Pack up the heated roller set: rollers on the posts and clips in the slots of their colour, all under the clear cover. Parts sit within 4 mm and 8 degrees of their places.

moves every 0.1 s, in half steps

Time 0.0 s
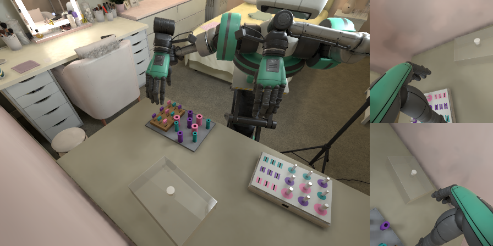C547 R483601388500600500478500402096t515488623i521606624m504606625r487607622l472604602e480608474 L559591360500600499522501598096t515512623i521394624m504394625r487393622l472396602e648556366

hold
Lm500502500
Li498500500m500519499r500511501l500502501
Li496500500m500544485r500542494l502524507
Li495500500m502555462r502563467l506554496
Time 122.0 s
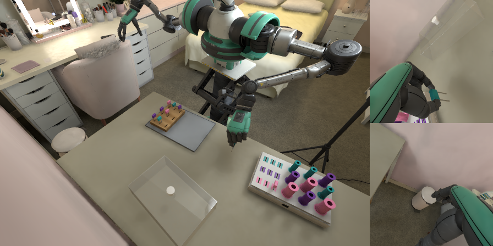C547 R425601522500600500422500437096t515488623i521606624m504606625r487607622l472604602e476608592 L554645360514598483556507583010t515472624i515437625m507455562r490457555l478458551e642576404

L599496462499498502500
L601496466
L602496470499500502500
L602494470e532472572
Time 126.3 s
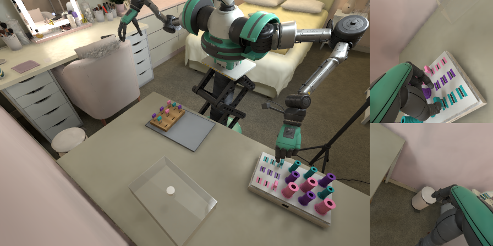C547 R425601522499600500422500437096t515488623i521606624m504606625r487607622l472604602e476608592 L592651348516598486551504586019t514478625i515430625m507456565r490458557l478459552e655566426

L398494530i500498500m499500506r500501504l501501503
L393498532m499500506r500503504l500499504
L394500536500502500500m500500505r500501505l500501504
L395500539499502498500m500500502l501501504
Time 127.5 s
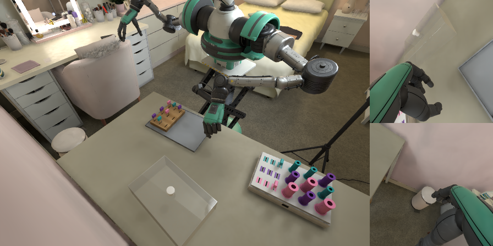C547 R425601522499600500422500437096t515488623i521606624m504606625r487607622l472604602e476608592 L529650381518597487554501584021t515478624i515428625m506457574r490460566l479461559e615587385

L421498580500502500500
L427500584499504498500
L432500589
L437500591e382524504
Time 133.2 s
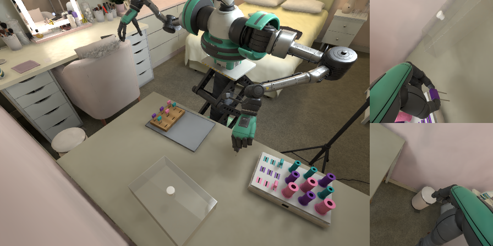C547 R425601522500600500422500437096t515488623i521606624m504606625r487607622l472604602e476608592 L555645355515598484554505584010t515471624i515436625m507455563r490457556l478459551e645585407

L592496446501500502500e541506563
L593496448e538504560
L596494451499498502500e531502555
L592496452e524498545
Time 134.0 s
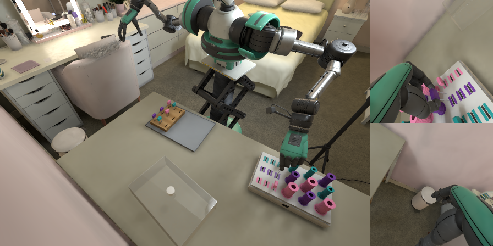C547 R425601522499600500422500437096t515488623i521606624m504606625r487607622l472604602e476608592 L592647334513598484554507584010t515471624i515436625m507455563r490457556l478459551e655586424

L503518497
L500506500
hold
hold
hold
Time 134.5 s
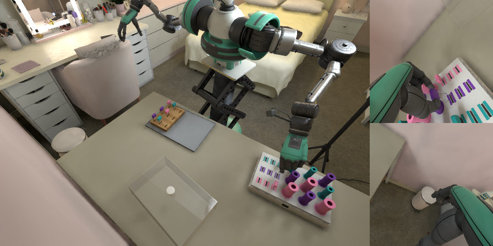C547 R425601522499600500422500437096t515488623i521606624m504606625r487607622l472604602e476608592 L593649334513598484554507584010t515471624i515436625m507455563r490457556l478459551e655586424

L499504502502496499500
L497508505502492499500
L497510503
L500510500502498499500
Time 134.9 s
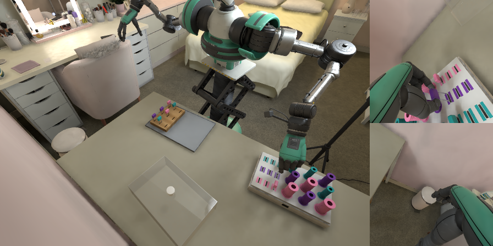C547 R425601522499600500422500437096t515488623i521606624m504606625r487607622l472604602e476608592 L593650334514598485551506586010t515471624i515436625m507455563r490457556l478459551e655586423

L503512495
L505512494
L503510495
L501508498
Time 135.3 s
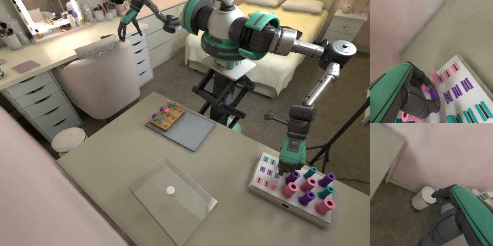C547 R425601522499600500422500437096t515488623i521606624m504606625r487607622l472604602e476608592 L593653333514598486550505586010t515471624i515436625m507455563r490457556l478459551e654586422

L500506500
hold
hold
L500498500
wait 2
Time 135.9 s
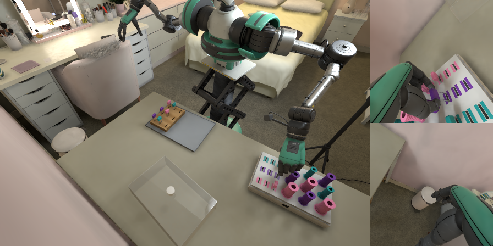C547 R425601522499600500422500437096t515488623i521606624m504606625r487607622l472604602e476608592 L593654333514598486550505586010t515471624i515436625m507455563r490457556l478459551e654586422

L501510502
L499522502
L498526501
L500522500
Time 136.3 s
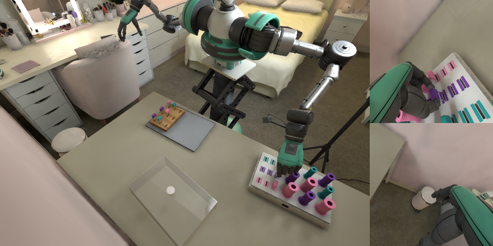C547 R425601522499600500422500437096t515488623i521606624m504606625r487607622l472604602e476608592 L593658334514598486550505586010t515471624i515436625m507455563r490457556l478459551e654586421

L502512499
hold
hold
L500502500
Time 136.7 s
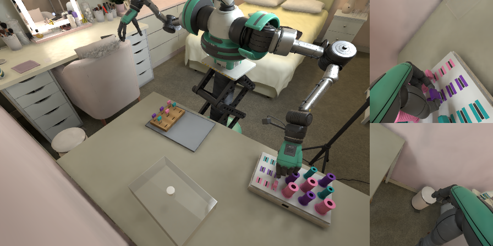C547 R425601522499600500422500437096t515488623i521606624m504606625r487607622l472604602e476608592 L593659334514598486551505586010t515471624i515436625m507455563r490457556l478459551e653586421

Lt502489497i502510497
Lt501496499i501503499
L500500500t500501500i500499500
Lt500501500i500499500
L500496500t500502500i500499500e501508504
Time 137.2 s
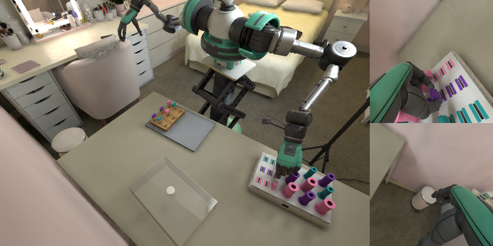C547 R425601522499600500422500437096t515488623i521606624m504606625r487607622l472604602e476608592 L593659334514598486551505586012t515473624i515435625m507455563r490457556l478459551e653586421

L500478500t500502500i500498500
L493458504t500506500i500494500m500500502r500501501l500501501
L472456519t500505500m500501506r500500503l501502503
L449468532499502498500m500502507r500501504l501502505
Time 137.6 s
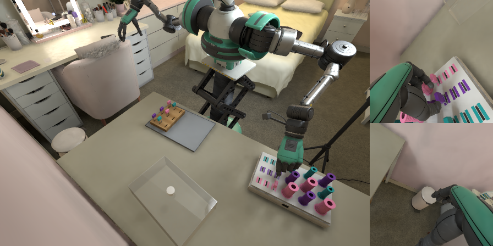C547 R425601522499600500422500437096t515488623i521606624m504606625r487607622l472604602e476608592 L590652335514598486550505586019t515477624i515430625m507456565r490457557l478460552e654586422

L430482544m500501507r500503505e491506484
L415494552m500500506r500502506e486508473
L410500556502502499500r500500503l500500502e477504459
L410498556501502498500r500499503e471496450
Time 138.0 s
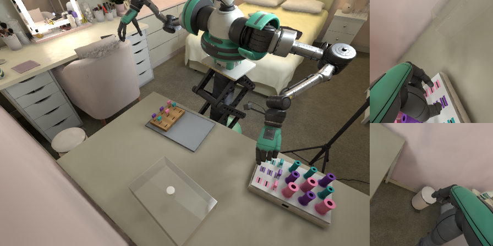C547 R425601522499600500422500437096t515488623i521606624m504606625r487607622l472604602e476608592 L573650346515598486552505586021t515478624i515428625m507457573r490459563l479461556e651587417

L411500558r500500502l500500502e463492444
L411500558e455492438
L410498556501502498500m500500501l500500502e444488431
L410500556r500500501
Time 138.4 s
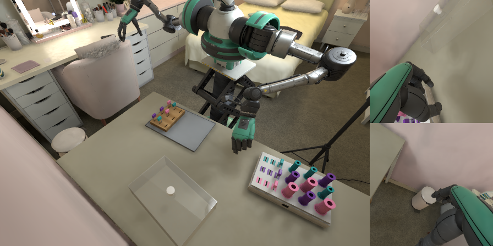C547 R425601522499600500422500437096t515488623i521606624m504606625r487607622l472604602e476608592 L554650359516598486552504585021t515479624i515428625m507457574r490459565l478461558e641585403

L410500556
L410498556500502500500
L410500556499502498500
L410500556e385474442
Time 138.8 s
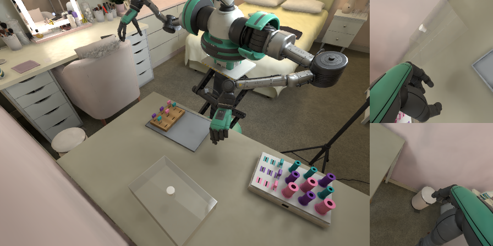C547 R425601522499600500422500437096t515488623i521606624m504606625r487607622l472604602e476608592 L534650371517597486553503585021t515479624i515428625m507457574r490459566l478461559e622581388

L410500556501502498500
L410498556
L411500558
L408498556500502500500e378492490
